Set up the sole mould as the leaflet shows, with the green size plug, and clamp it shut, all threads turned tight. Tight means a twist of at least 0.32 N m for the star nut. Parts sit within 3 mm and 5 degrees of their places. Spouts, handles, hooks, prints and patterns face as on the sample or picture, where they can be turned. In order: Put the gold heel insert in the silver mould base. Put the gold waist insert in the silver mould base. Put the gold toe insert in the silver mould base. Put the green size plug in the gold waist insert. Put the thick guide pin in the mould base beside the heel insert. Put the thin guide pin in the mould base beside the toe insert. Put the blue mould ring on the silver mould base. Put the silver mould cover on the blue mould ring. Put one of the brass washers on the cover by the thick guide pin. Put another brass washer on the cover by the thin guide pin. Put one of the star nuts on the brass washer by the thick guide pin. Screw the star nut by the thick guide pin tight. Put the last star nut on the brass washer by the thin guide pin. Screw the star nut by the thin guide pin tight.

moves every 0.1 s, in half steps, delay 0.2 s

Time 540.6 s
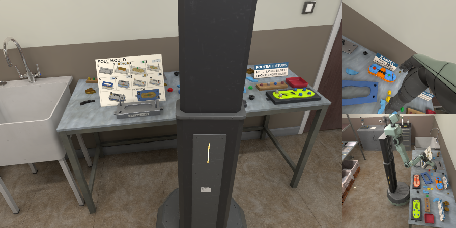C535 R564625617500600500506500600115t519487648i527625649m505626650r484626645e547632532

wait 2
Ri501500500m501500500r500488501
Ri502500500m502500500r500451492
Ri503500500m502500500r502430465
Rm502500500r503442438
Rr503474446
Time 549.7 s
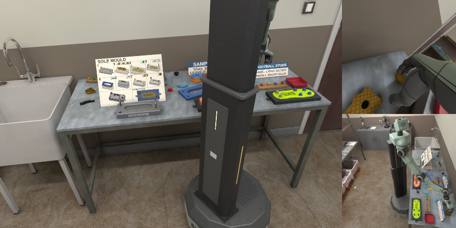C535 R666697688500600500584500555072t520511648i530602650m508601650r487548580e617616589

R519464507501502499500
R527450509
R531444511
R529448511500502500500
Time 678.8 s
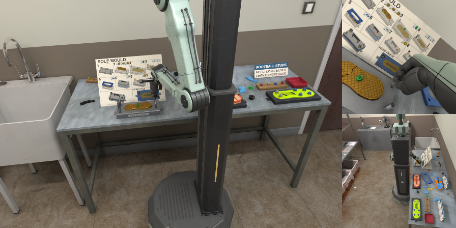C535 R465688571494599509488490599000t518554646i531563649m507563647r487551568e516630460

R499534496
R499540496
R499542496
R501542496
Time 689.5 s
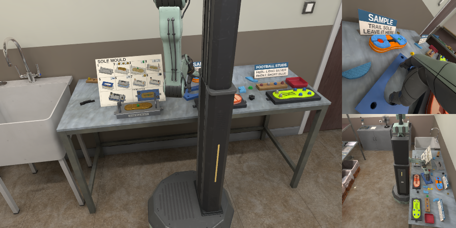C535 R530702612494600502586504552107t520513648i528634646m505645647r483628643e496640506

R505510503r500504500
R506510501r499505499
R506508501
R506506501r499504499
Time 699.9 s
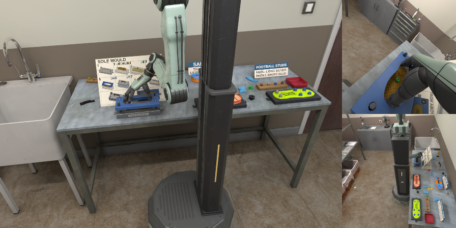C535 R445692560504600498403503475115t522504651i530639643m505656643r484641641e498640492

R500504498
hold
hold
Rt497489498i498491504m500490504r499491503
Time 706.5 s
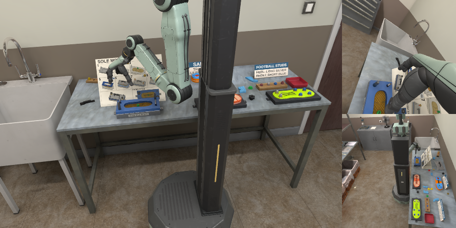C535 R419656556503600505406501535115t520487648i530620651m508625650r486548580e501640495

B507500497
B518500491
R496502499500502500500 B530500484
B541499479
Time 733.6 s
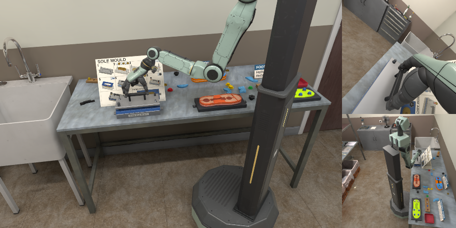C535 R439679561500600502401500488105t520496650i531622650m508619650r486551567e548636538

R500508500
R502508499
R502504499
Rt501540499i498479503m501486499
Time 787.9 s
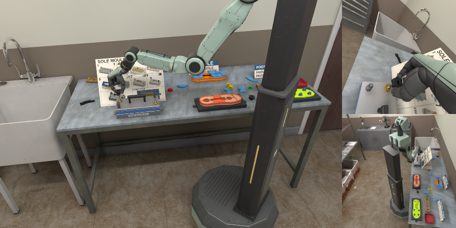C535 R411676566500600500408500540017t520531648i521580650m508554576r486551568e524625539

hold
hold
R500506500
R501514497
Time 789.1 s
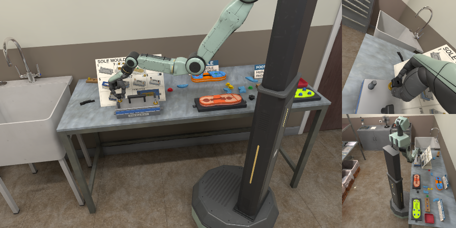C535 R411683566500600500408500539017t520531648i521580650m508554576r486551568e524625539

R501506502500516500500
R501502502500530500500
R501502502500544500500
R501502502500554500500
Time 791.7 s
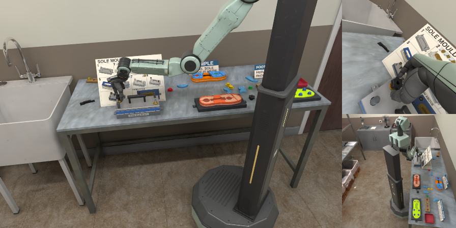C535 R411684566500600500443500582029t520522648i520589650m508552588r487549578e517621534

Rm500500501
R497498502
R491496508
R475494506
R458496501500498500500
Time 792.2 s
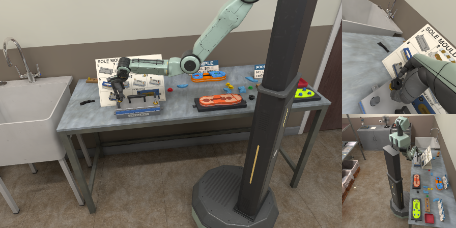C535 R410684567500600500443500582029t520522648i520589650m508552589r487549579e516620534

R452498510t501503500
R458498531501498502500t502506500
R481498548t500509500
R508500554500498500500t497510499
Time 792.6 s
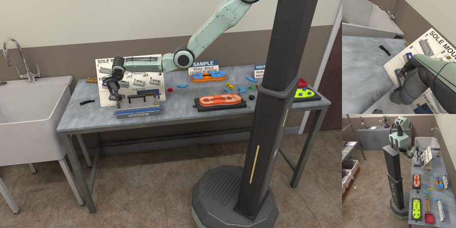C535 R401683569500600500442500582036t523516649i520589650m508552590r487549579e506612536

R533502541500496500500t494507499
R552504522t492501499
R555504493500496500500t492495500
R542504466t495492501
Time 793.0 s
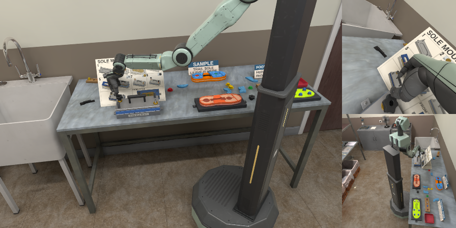C535 R406683578500600500441500581020t521532647i520590650m508552590r487549579e511616540

R518504450t498490501
R493504448500498500500t501490502
R469504458500496500500t505492502
R452502476t508496501
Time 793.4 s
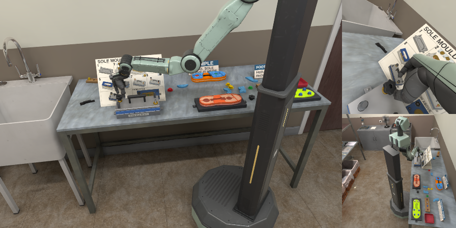C535 R411683570500600499440500580030t511522648i520589650m508552590r487549579e517621536

R450500503500498500500t508501500
R459502529t508506500
R481500545500498500500t505508500
R505500553t501511500
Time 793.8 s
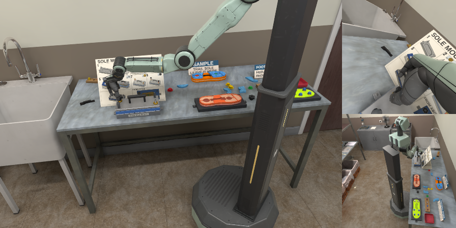C535 R401684568500600499438501579039t522513649i520590650m508552590r487549579e508613536

R530502543t496509499
R551504524500498500500
R557506497500496500500t489498500
R548506467t490492501
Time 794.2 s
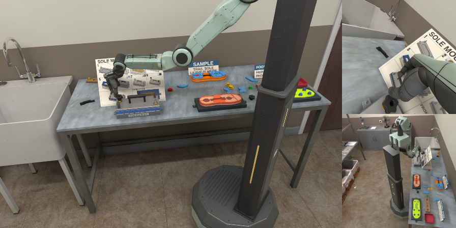C535 R405683577500600499438500578019t526533647i520590650m508552590r487549579e511616540

R522506448502496499500t494489502
R493504445502496499500t498488501
R469504456t503490501
R451504475500498500500t508494501
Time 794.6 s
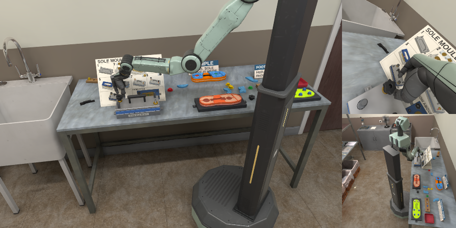C535 R410684570500600500436500577028t510523648i520590650m508552590r487549579e518621536

R450502503500498500500t509500501
R459500529500498500500t509505501
R480500546500498500500t505510500
R503500553t501513500
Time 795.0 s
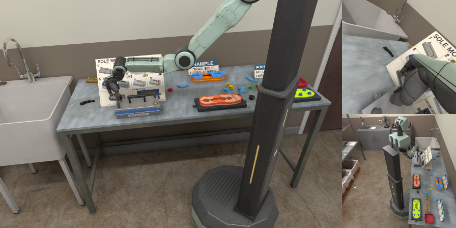C535 R401684568501600500435501576041t522511649i520590650m508552590r487549579e508613537

R532502546500498500500t495512499
R553504528500496500500
R558506498500496500500t489499500
R548506467500496500500t490492501
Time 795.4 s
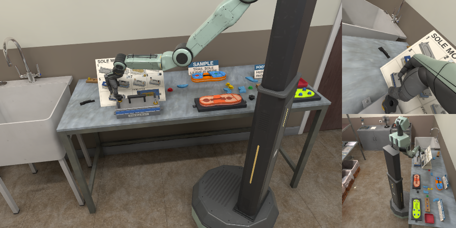C535 R404684577500600499434501575019t526533647i520590650m508552590r487549579e512616540

R522506448500496500500t494489501
R495506444502496499500t498488501
R470504457t504490501
R452502474500498500500t509495501
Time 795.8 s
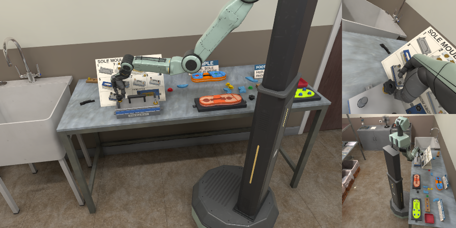C535 R410684569500600500432500574029t510523648i520590650m508552590r487549579e518622536

R450500503t509500501
R456500528498498501500t508506501
R479500544t505509500
R505500553501498502500t500512500
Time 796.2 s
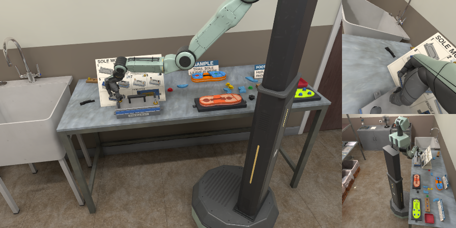C535 R400684568500600499431501573040t522512649i520590650m508552590r487549579e508614537

R532502543503496501500t495510499
R553506528t491505499
R557508500499496498500t489497500
R547506470t491491501
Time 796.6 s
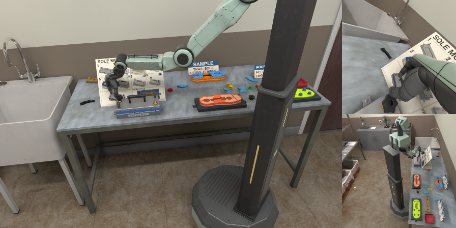C535 R404684577500600500430500572019t525533647i520590650m508552590r487549579e513617540

R523504450500496500500t496488501
R497504443t499489501
R472504456500498500500t504491501
R453502475t508496501
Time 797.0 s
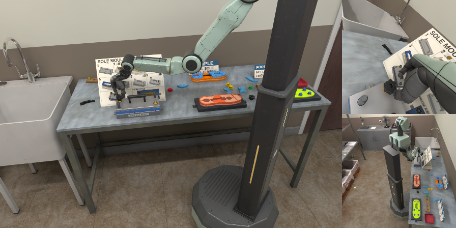C535 R410684569500600499429500570030t510522648i520590650m508552590r487549579e519622537

R458490482500498500500t509500501
R475478483t509506501
R504476488t506507501
R531482497t501505500
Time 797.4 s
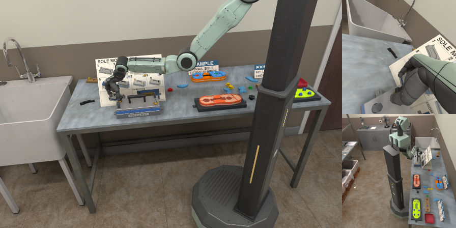C535 R402683564500600500428500569034t520518649i520590650m508552590r487549579e512617535

R542496506t498503499
R541508512
R527522509
R510528505
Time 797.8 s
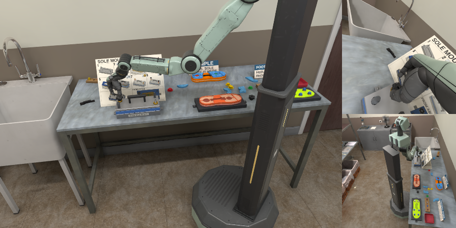C535 R410681564500600500428500569029t520523648i520590650m508552590r487549579e520623535

R503522501
R500508500
hold
hold
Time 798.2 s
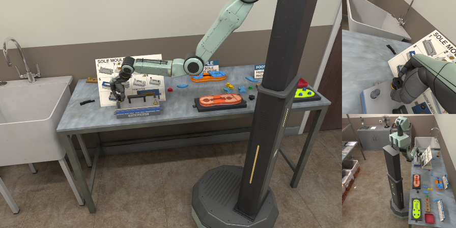C535 R411685565500600499428500569029t520523648i520590650m508552590r487549579e521624535

R500500500500506500500
R500500500500514500500
R500498500500522500500
R500498500502528499500
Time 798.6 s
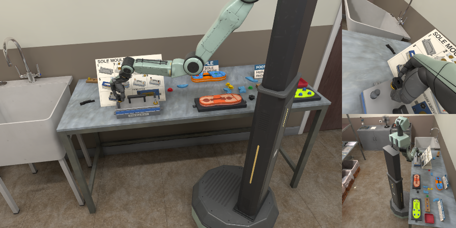C535 R411685565500600499431500573029t520523648i520590650m508552590r487549579e520623535

R500500500502530499500
R500500500500528500500
R500500500500522500500
R500500500500516500500
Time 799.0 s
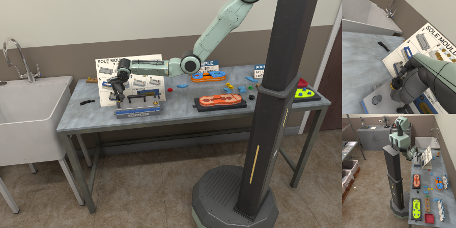C535 R411685565500600500449500586029t520523648i520590650m508552590r487549579e516620533

R498498501500508500500
hold
hold
hold
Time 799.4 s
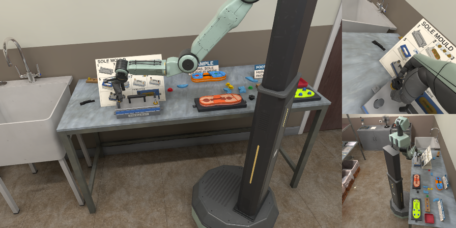C535 R411685565500600500455500589029t520523648i520590650m508552590r487549579e514619533

R502498499502500499500t500504500i500496500
hold
R500500500i500496500
Rt500503500i500496500
Rt500503500
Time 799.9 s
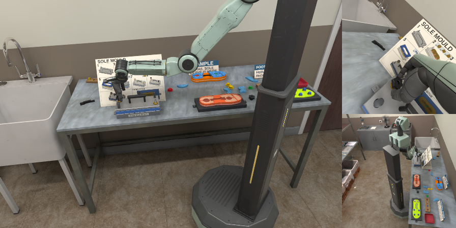C535 R411685565500600500455500589024t520526648i520586650m508552590r487549579e514619532

Rt500503500i500496500
Rt499503500i500496500
Rt499503500i500496500
Rt500499500i500501500
Rt501513497i502486497m500500498r500500499
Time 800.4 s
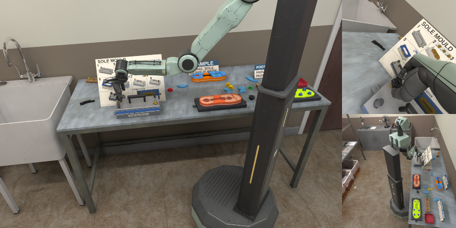C535 R411685565500600500455500589019t519529648i520582650m508552590r487549579e514618532

Rt503529491i505472490m500499496r500500496
Rt504539485i507462484
Rm500500496r500500496
Rt504539485i506463484m500500496r500500497
Ri507463484m500500496r500500497
R500498500500502500500m500500496r500501497
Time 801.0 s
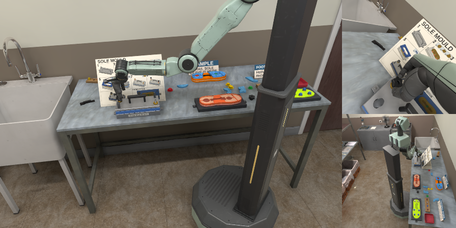C535 R411685565500600500455500589015t520532648i520579649m508552584r487549575e514619532

R498498501498514501500
R501498502498528501500t506538485m500500496r500501497
R501498502500536500500
R501498502499536498500m500501497r500501497
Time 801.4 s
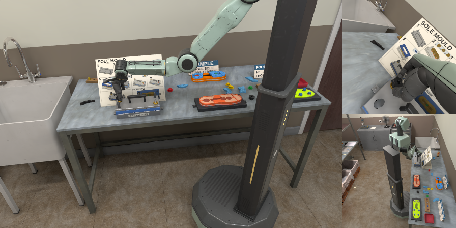C535 R411685565500600500462500592015t518532648i521579649m508552580r487550571e511616532

R501498502499536498500
R501498502500536500500
R501498502502534499500
R501498502502532499500t509539485m500501499r500501499
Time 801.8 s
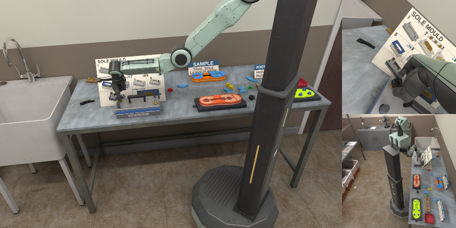C535 R411685565500600499488501599015t517532648i521579649m508553576r487551568e502607531

R500498500500526500500
R501498502499520498500
R504498502499514498500e454426503
R506496501t513539485i506464485
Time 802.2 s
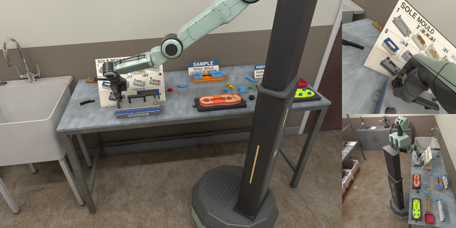C535 R411685565500600500510500600015t514532648i521579649m508554576r487552567e490593531

Re494488502
Rt515539485
hold
hold
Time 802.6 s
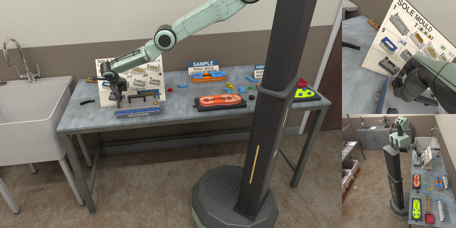C535 R411685565500600500514500599015t515532648i521579649m508554575r487552567e487587531

hold
R502498499500500500500
hold
R503498501t514540484
hold
